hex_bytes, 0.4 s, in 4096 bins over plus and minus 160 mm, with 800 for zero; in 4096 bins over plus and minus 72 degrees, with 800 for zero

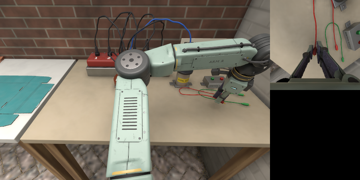R 361 390 408, 3 97 24, 54 -22 81, 11. Base. Camera 1308, 0 64 76, 100 0 0

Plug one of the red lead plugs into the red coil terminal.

C1C6105DC5AA958A1EFFF800800800
